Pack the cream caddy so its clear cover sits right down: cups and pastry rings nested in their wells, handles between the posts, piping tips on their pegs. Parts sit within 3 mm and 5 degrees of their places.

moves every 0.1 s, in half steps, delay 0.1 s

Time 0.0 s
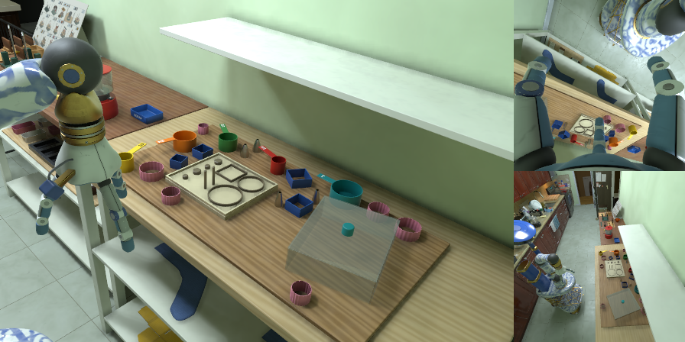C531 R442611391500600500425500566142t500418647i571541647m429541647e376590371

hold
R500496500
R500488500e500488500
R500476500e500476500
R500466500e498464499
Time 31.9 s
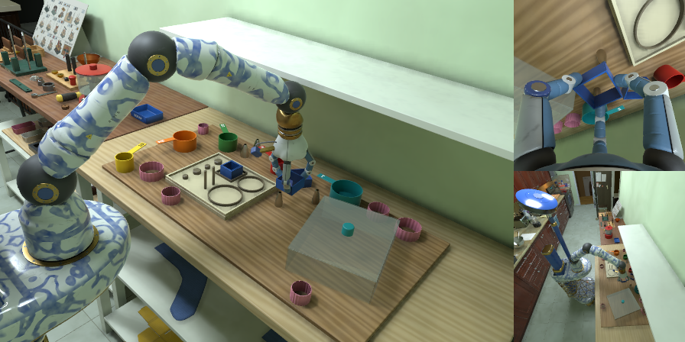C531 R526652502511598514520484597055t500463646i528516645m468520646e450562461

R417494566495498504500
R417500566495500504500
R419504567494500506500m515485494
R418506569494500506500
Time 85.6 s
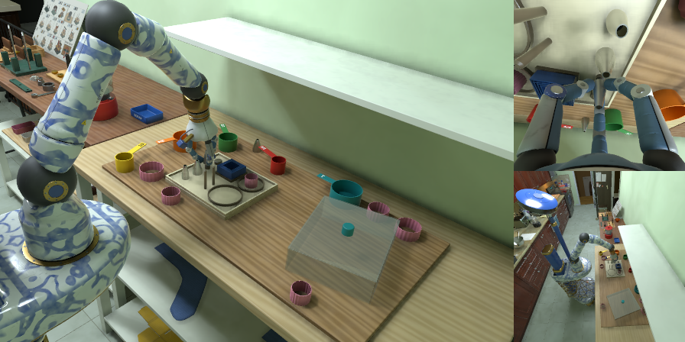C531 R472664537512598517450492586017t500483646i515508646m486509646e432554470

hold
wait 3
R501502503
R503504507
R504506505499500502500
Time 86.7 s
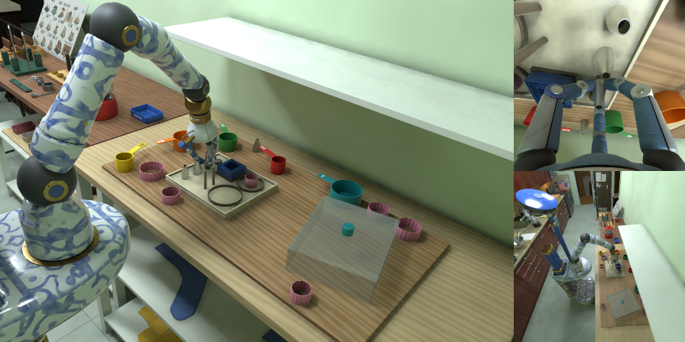C531 R472667538512598516450491586017t500483646i515508646m486509646e433556472

R500514500
R500512500
R500508500i493498497m505496497
hold
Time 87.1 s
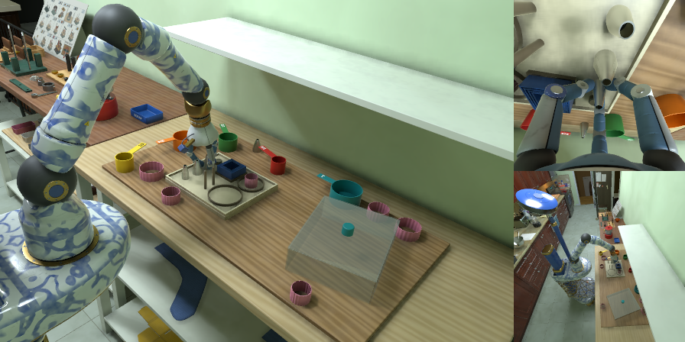C531 R472669538511598516450491586017t500483646i514508646m485508646e434557473

hold
hold
R500500500t500502499i497498499m503498499
Rt500499500i500499500m501500500
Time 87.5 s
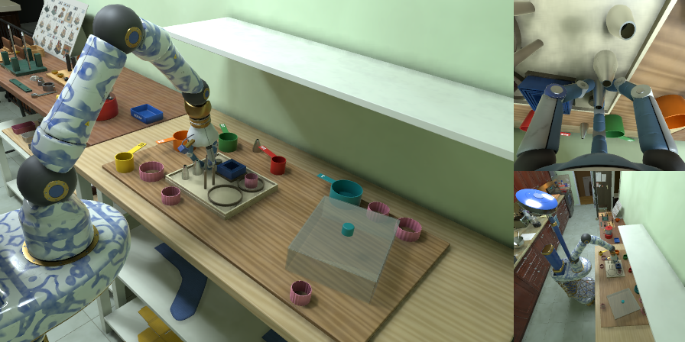C531 R472669538512598516450491586018t500483646i514509646m485508646e434557473

R500502500i501500500m499501500
Rt500499500i501501500m499501500
Rt500498500i502502500m498501500
R500498500t500497500i503502500m497501500
R500488500t500497500m497501500
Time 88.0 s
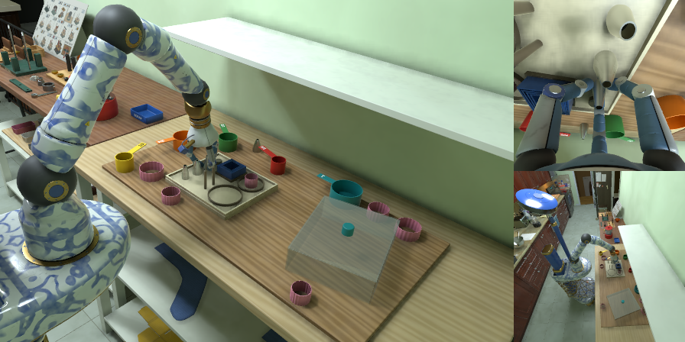C531 R472669538512598516450491586025t500480646i517511646m482510646e434557473

R500478500t500497500i503501500m498501500
R501464498501502498500i502501500m499501500
R501454498503506499500m499501500
R500458500503506499500t500499500
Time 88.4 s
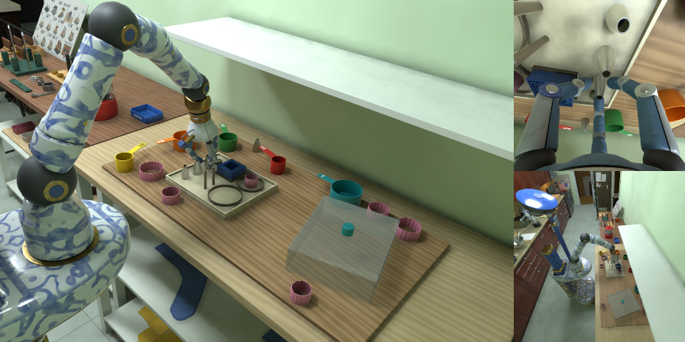C531 R472663538512598517452491587029t500477646i519511646m481511646e431554470

R500474500i501500500
R500488500500502500500
hold
hold
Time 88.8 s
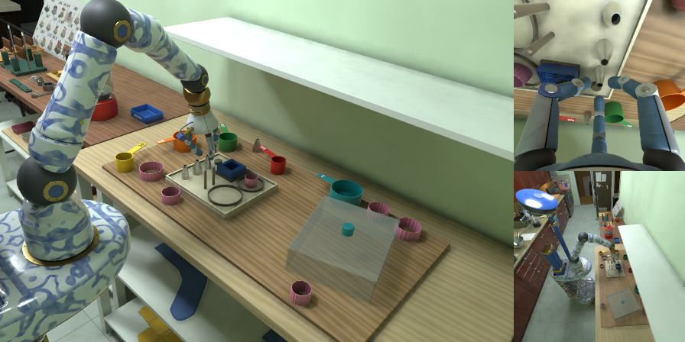C531 R472659538513598517454490588030t500477646i520511646m480511646e430553469

hold
R506494506t500497500i503502500m497502500
R511486516503502499500t500493500i506503500m494504500
R522478530506510499500i505503500
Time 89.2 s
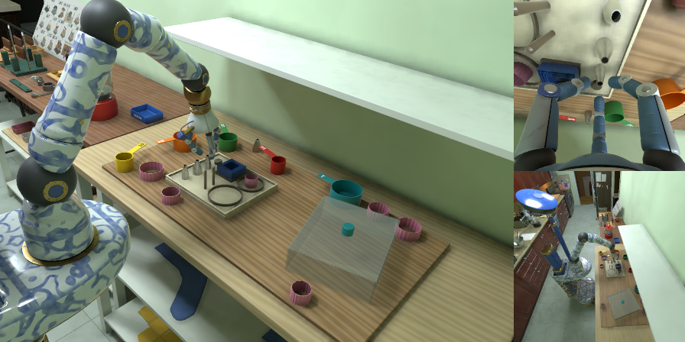C531 R474658539513598518454490588036t500474646i523513646m478513646e430553469

R532474540508520498500
R538480545514526497500
R538488545517530496500
R539494540518532497500
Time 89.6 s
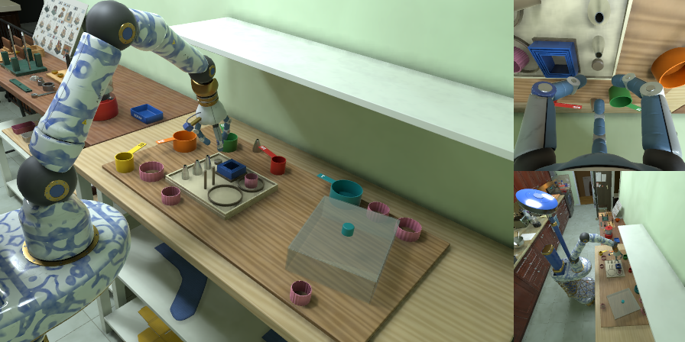C531 R481654548518596523470483594044t500470646i526515646m474515646e432556473

R537498539518532497500
R538500537518530497500
R536502536520530498500
R537504535522530499500
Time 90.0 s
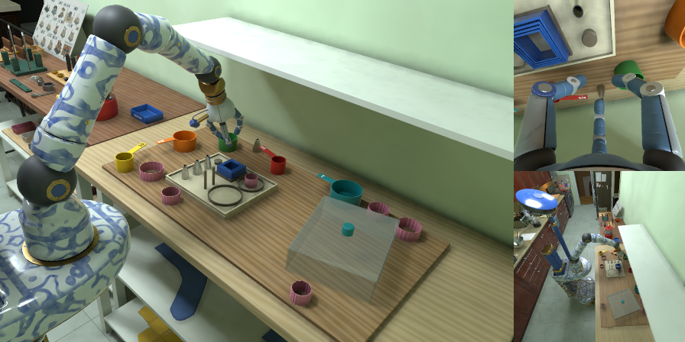C531 R489654556525592531491471595044t500470646i526515646m474515646e433558477

R539506536522530499500
R541506537522530499500
R541508540522528499500
R545508542523528500500
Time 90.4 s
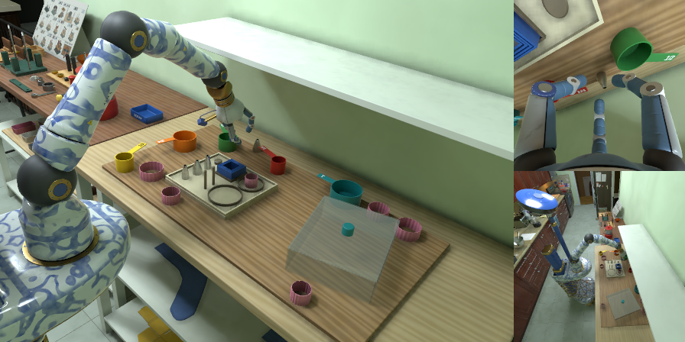C531 R499655566533586539513455588044t500470646i526515646m474515646e435563483

R548510544523526500500
R548510544518522502500
R543510538513516501500
R532506529
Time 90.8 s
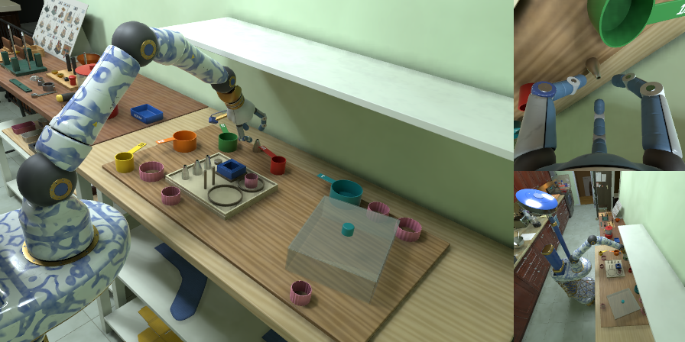C531 R507657573538582543525446580044t500470646i526515646m474515646e439570489

R520504517506504499500
R509500508
hold
hold
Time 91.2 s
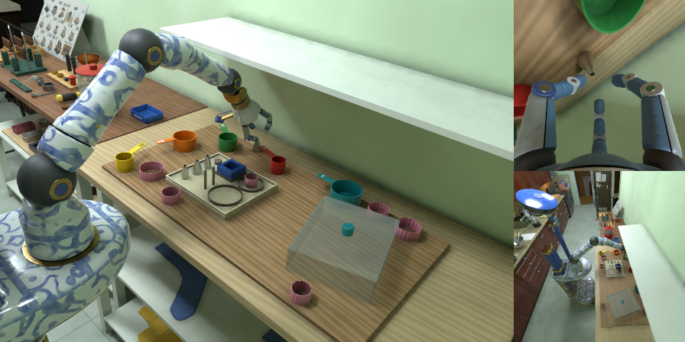C531 R510657576539581544526444579044t500470646i526515646m474515646e440572490

R500500500
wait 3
R500506500497500501500
R501516498
R501528498493500503500
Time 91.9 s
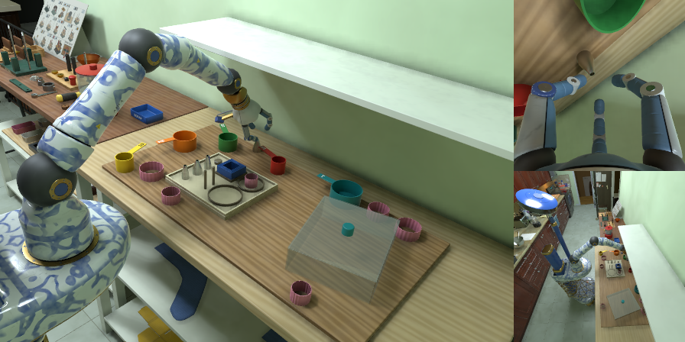C531 R510659576539581543527445579044t500470646i526515646m474515646e440573491

R500536496487500506500
R501540498482498510500
R503540502478498512500
R507536507475500518500
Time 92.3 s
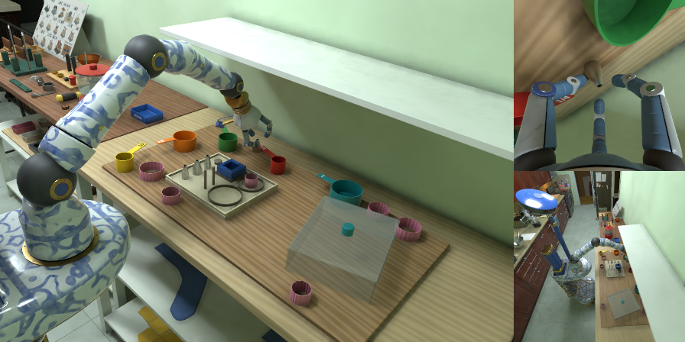C531 R510667575533588534529456585044t500470646i526515646m474515646e444580495

R507532511474500519500
R506522509477502521500
R502510504482502522500
R497504501488502519500
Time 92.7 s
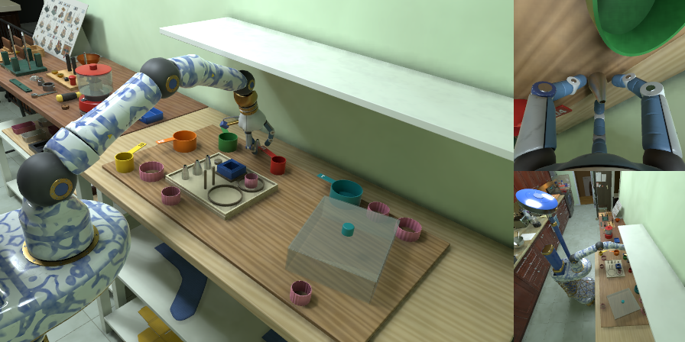C531 R511672577519596518535476590044t500470646i526515646m474515646e450597502

R497504498493502512500
hold
hold
hold
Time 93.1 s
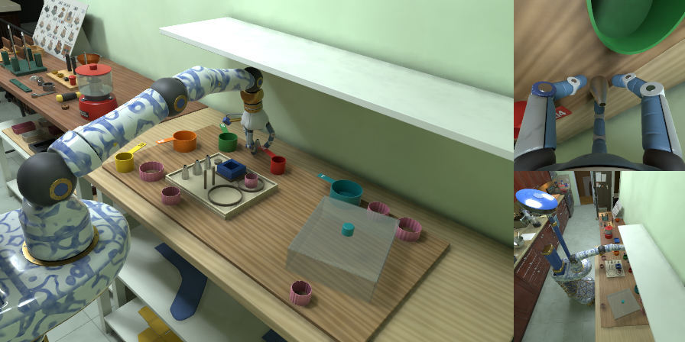C531 R510672576514598515537481591043t500471646i526515646m474515646e451604503

Rt500501500i498499500m501499500
Rt500507500i493496500m506496500
Rt500511500i490494500m509495500
Rt500510500i491495500m510495500
Rt500502500i496498499m504498499
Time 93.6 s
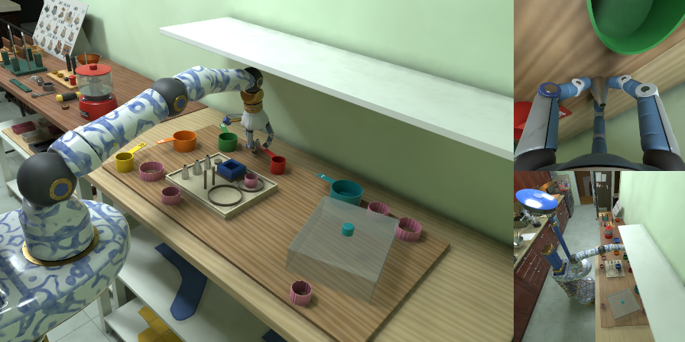C531 R510672576514598515537481591026t500480646i518510647m481511647e451604503

Rt500503498i494496496m506497497
R500498500t500505497i492495495m507496496
R500490500t500508497i490495496m509495496
R499482502499498497500i491496497
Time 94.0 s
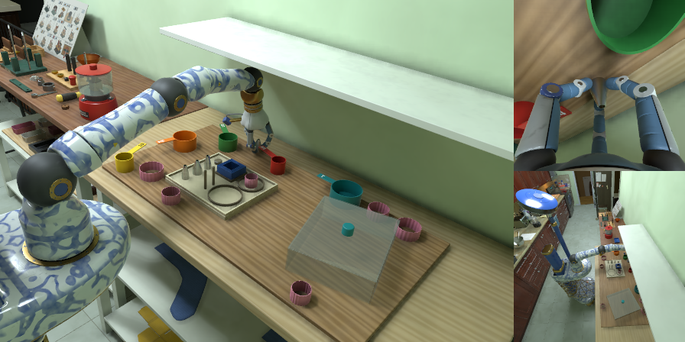C531 R510672576514598515537481591024t500480646i517509646m482510646e451603503

R492480509495496490500m509495496
R484484518491494480500i491495496
R475486525486492473500m509494496
R474486524482492468500
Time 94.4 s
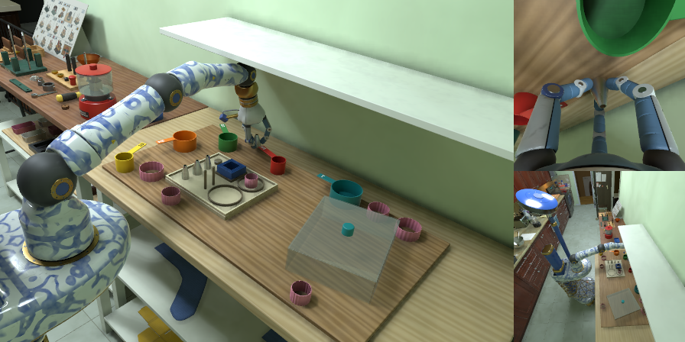C531 R508668579525596510531482593024t500480646i517510646m482510646e445601507

R471484524483492466500i491494495m510494496
R469480521484492465500t500507497
R466470514490494463500t500506497i492495496m508495496
R465464504494494464500t500507497m509495496
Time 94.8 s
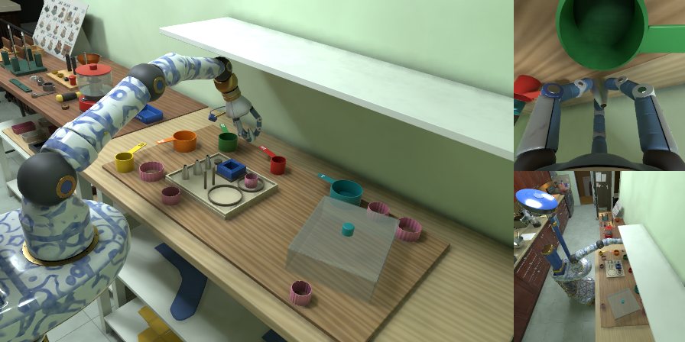C531 R502664583548587502522485596023t500480646i516509646m482510646e432596512

R462460486501496472500i491496496m510494495
R462462467506498483500t500505498i495497498m506496497
R464474445511496502500t500506498i494497498m507495497
R464488429513494517500t500507497i493496497m509494496
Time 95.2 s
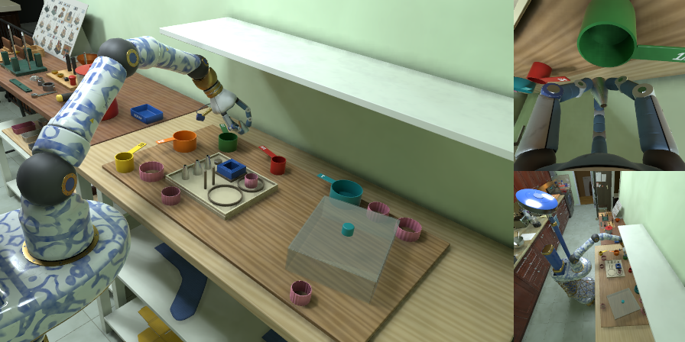C531 R495656578559581507517479596023t500480646i517509646m482510646e420578507

R466500421510492530500t500508497i491495496m510493495
R465506422505490534500
R470510427502488534500
R474512432501486536500
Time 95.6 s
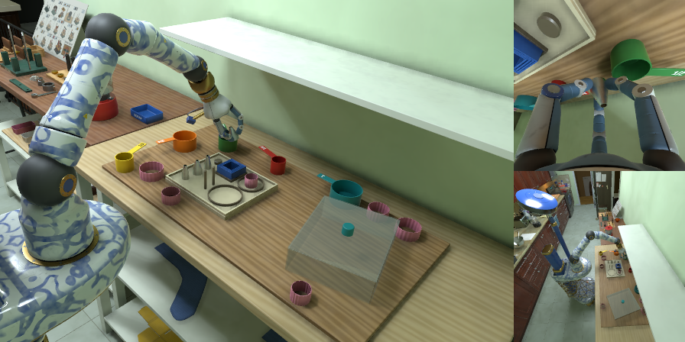C531 R487658560537591516514477596023t500480646i516509646m482510646e423564492

R474514435499484537500
R477514439500484535500
R479516447500486531500
R484516457499488525500
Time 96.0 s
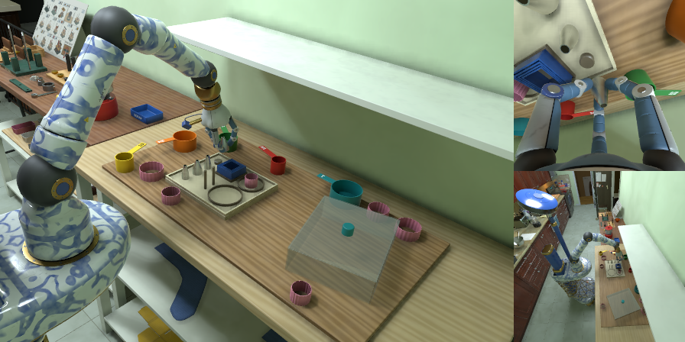C531 R481661548515597519508479597023t500480646i516509646m482510646e431559480

R490516475498492518500
R494516487t500506497i494496497m508495496
R499512494500498504500t500505498i496497498m507495497
hold
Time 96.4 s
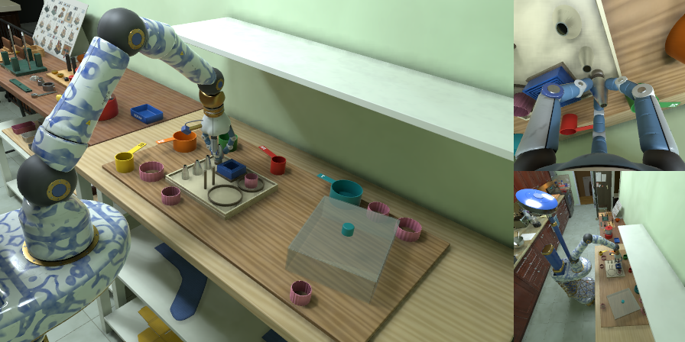C531 R480664546509598519507480598023t500480646i517509646m482510646e435560478

hold
hold
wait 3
R498500499502500501500
R498502499505500503500
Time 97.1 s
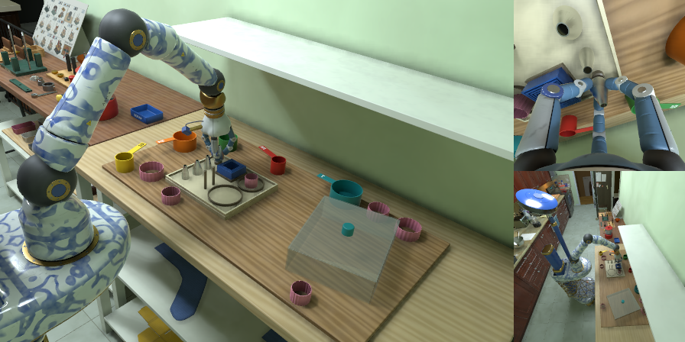C531 R480664546508598520507480598023t500480646i517509646m482510646e435560478

R498502499508500502500
R498502499508500502500
R497502501
R498506499
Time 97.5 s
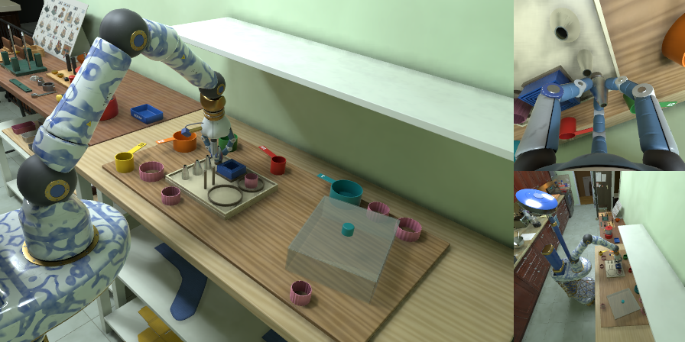C531 R480665546506597524507476597023t500480646i517509646m482510646e436559476

R500508500
R500508500
R500508500
R500512500
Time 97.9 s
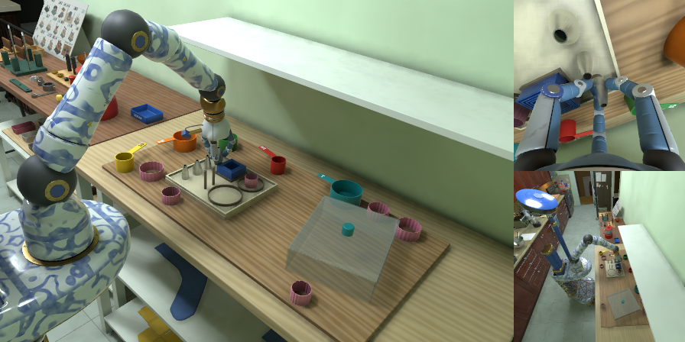C531 R479666546506597524507476597023t500480646i517509646m482510646e437560476

R501510498
R501508498
hold
hold
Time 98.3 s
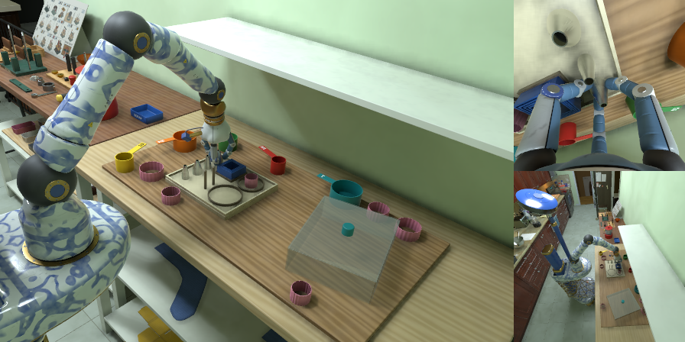C531 R480668546506597524507476597023t500480646i517509646m482510646e437561477

Ri496498499
hold
Rt500504498i497498499m505496497
R500500500t500501499i499499499m502499499
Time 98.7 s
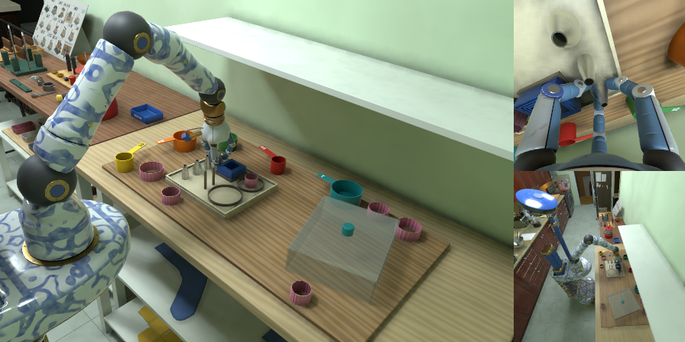C531 R480668546506597524507476597024t500480646i517509646m482510646e437561477

R500502500t500499500i500500499m499500500
Rt500499500i501501499m499501500
Rt500498500i502501500m498501500
Rt500498500i502501500m498501500
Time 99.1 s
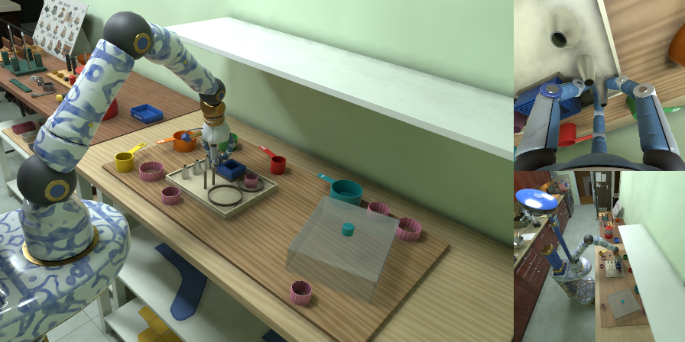C531 R480669546506597524507476597027t500478646i518510646m480511646e437561477

R500496500t500496500i505503500m496502500
R500486500t500496500m497502500
R498472499i504503500
R499452490494502501500m499501500
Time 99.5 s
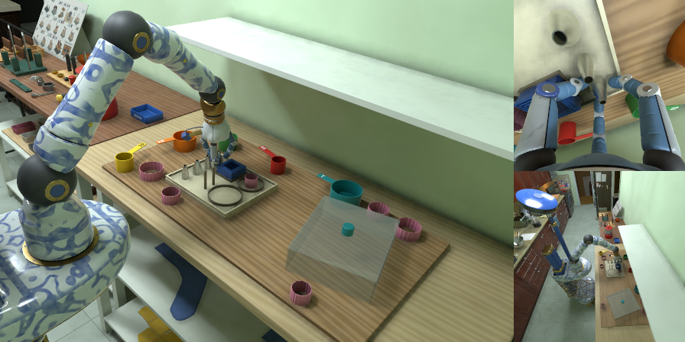C531 R479665546506597524507476597037t500473646i523513646m477513646e436560476

R499436478490506505500i501501501
R497428463481510507500t500499501
R494428449473514509500
R491440445473516509500m500501500
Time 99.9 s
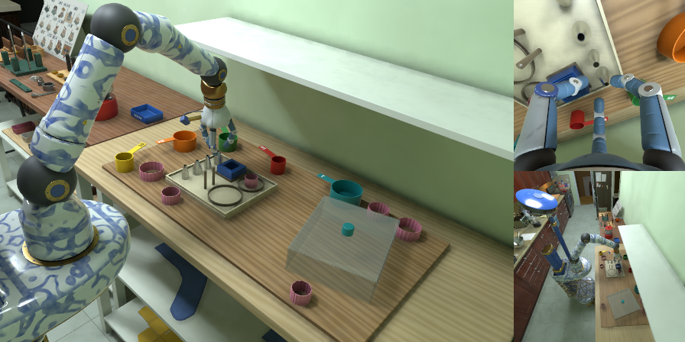C531 R478650537503600509516490598038t500472647i524513647m477513646e432555473

R493454451477514507500
R494472464485508505500
R496484476491504504500
R498494487
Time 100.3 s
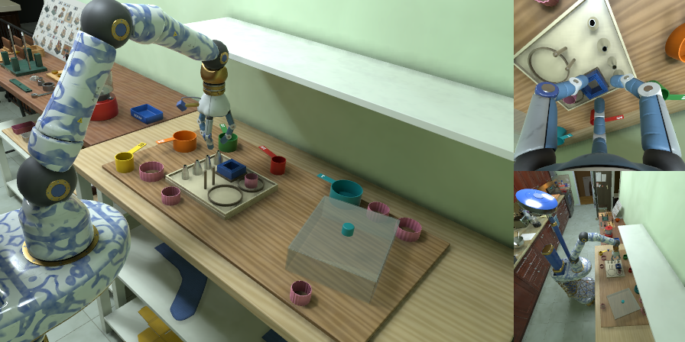C531 R477645530500600501521499598039t500472647i524513647m477514646e429554471

hold
hold
hold
B500498500
B500493500
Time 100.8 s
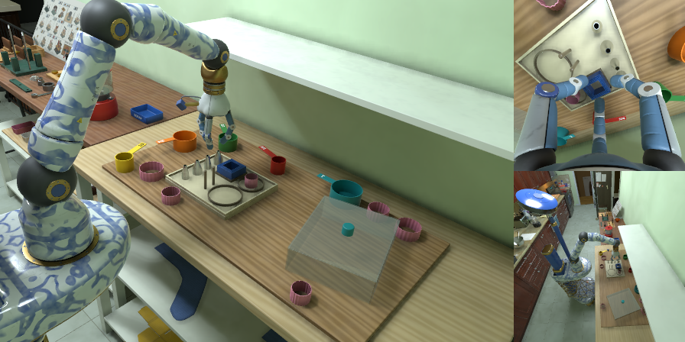C531 R477645529500600500522500598039t500472647i524513647m477514646e429554471

B500486500
B500478500
R501500498 B500471500
B500464500
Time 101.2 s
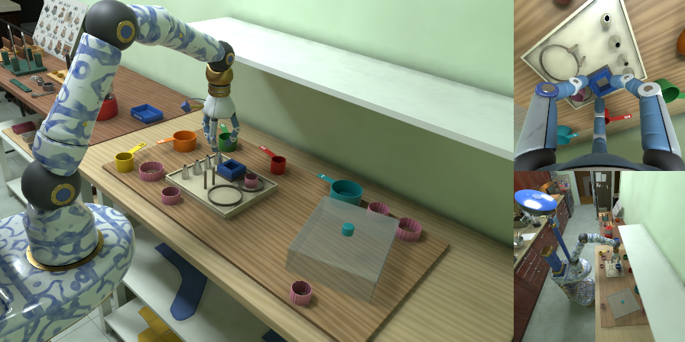C531 R485645523500600500522500598039t500472647i524513647m477514646e435554465

B500458500
B499452500
B499448500
B500444500
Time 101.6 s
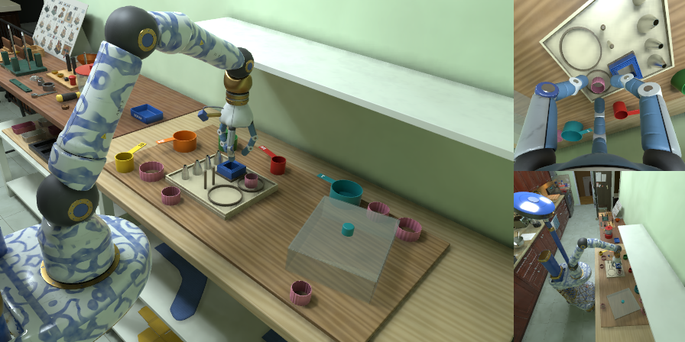C531 R497645511500600500522500598039t500472647i524513647m477514646e449554452

B500440500
B500437500
B500436500
B500436500
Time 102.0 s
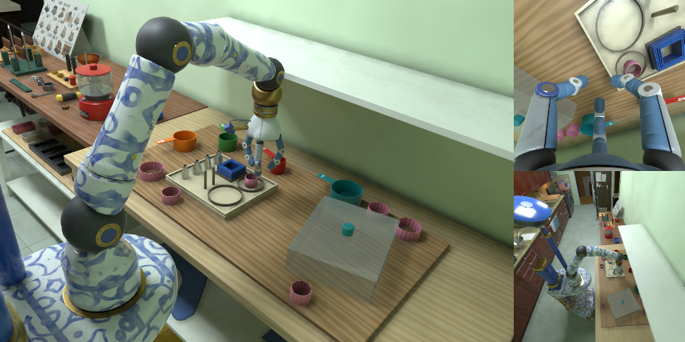C531 R519645491500600500522500598039t500472647i524513647m477514646e468554435

R500500500 B499437500
B499438500
B500440500
B500444500
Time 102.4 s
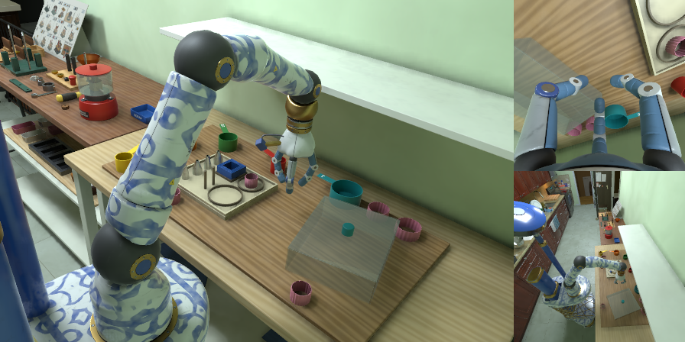C531 R535645475500600500522500598039t500472647i524513647m477514646e487554417

B500448500
B500453500
B500458501
B500464500
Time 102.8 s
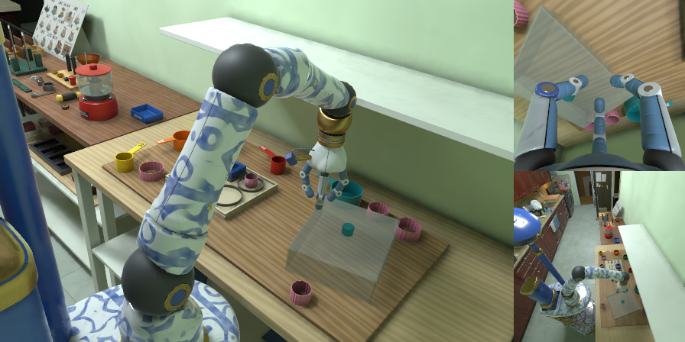C531 R550645462500600500521500598039t500472647i524513647m477514646e502554403

B499471500
B500479500
B500487500
B500494500
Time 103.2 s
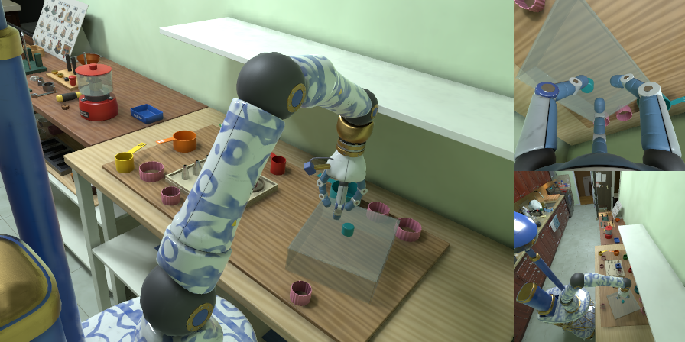C531 R557645455500600500521500598039t500472647i524513647m477514646e509554397

hold
hold
hold
hold
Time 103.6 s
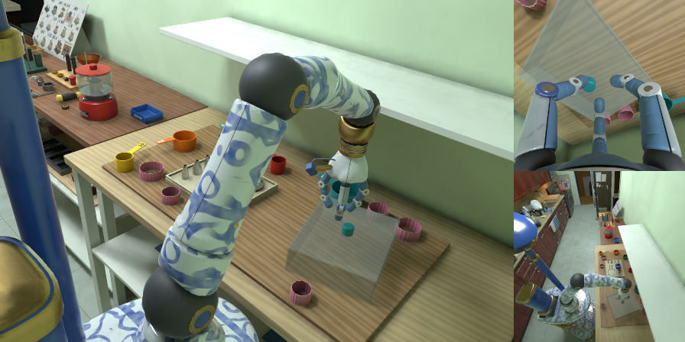C531 R557645455500600500521500598039t500472647i524513647m477514646e509554397

hold
R495500490t500498500i502501500m498501500
R488504478t500493500i506504500m493504500
R477506458501500498500t500491500i508505500m492504500
R466508437502502497500
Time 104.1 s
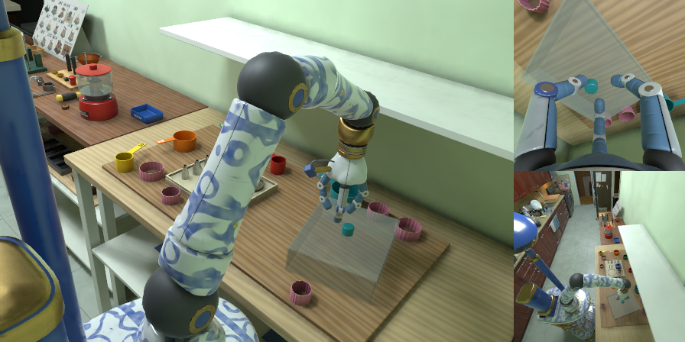C531 R555646452500600500521500598047t500468647i527515647m473516646e506551393

R456510419501504494500
R451514411502504492500
R449520408502502492500
R450524409502502492500
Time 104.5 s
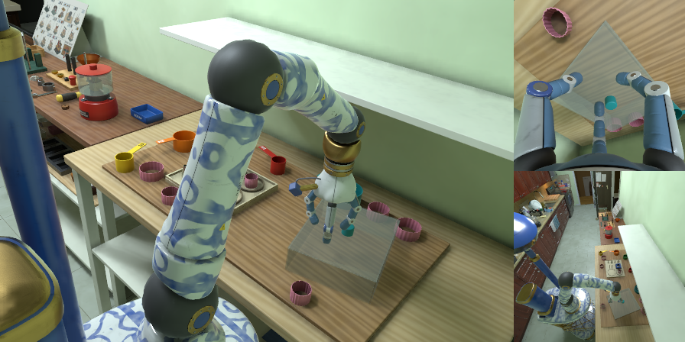C531 R546648436505600502523496597057t500463647i532518647m468518646e494545380

R452534417502500492500
R460542428501500494500
R471550447500498496500
R479552466499496497500
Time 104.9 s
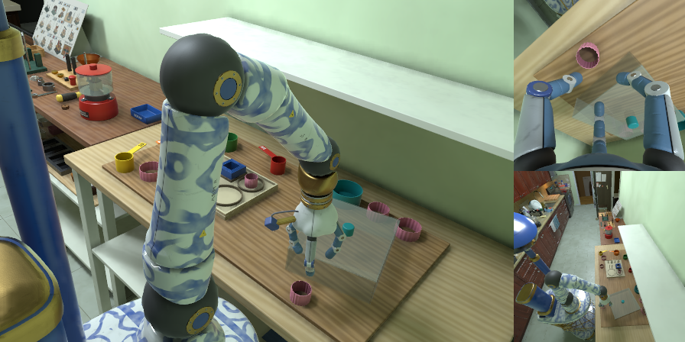C531 R537658418511599505523493597057t500463647i532518647m468518646e486543372

R488540481
R493526489
hold
hold
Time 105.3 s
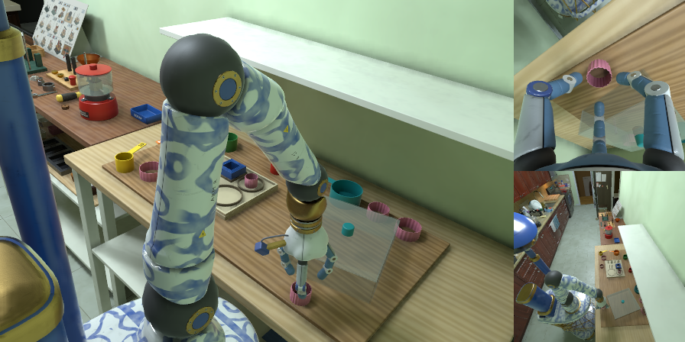C531 R535664415511599505521493597057t500463647i532518647m468518646e487543374

hold
hold
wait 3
R497506501
R496514500
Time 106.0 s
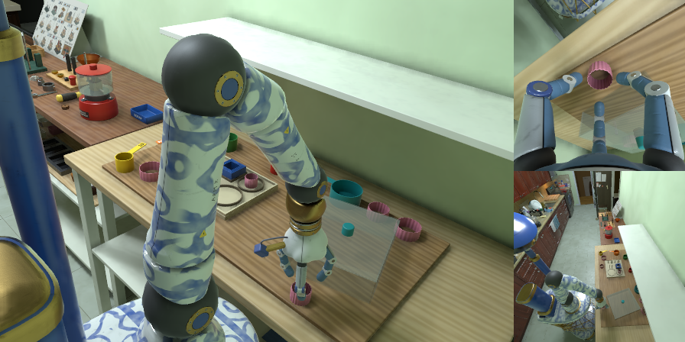C531 R535664415511599505521493597057t500463647i532518647m468518646e488543374

R496524500
R498530499
R498526499
R500516500
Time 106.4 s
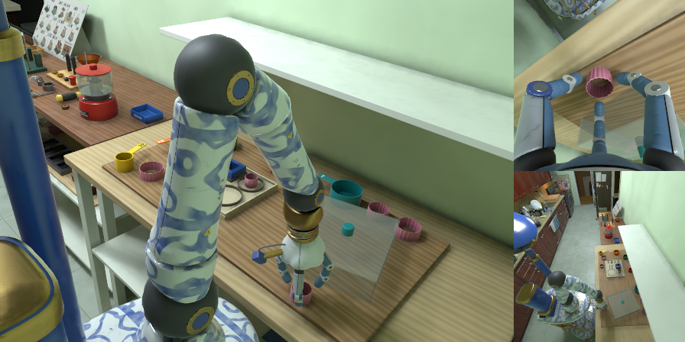C531 R534670415511599505521493597057t500463647i532518647m468518646e491544377

R500508500
hold
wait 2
Rt500507500i495497500m505498500
Rt500512500i490494500m510495500
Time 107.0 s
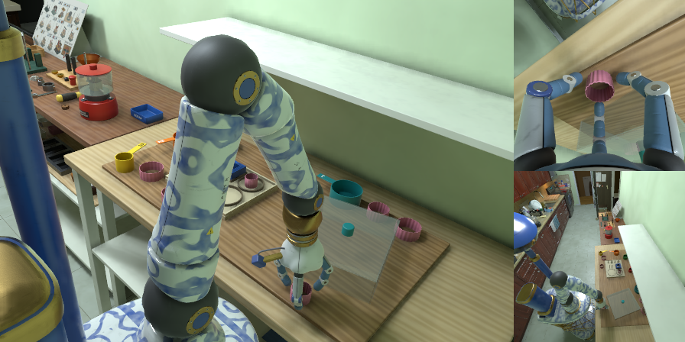C531 R534671415511599505521493597055t500465647i531518647m469518646e492544378

Rt500512500i489494500m510494500
Rt500504499i496498499m504498499
Rt500506497i492496497m507496497
Rt500509496i488493495m511493495
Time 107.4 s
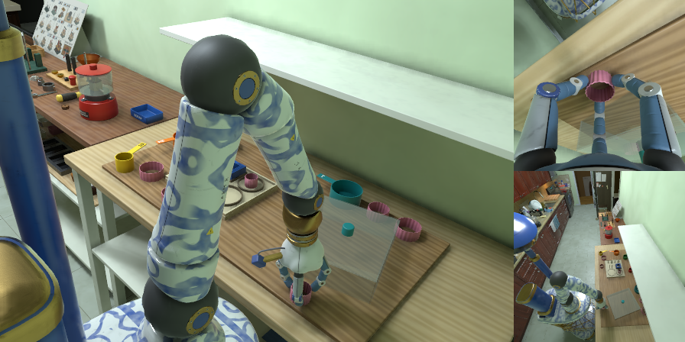C531 R534671415511599505521493597041t500473647i525515647m475515646e492544378

R500494500i489493495
R500482500
R496462507496498502500
R491442518490494508500i490494496m511494496
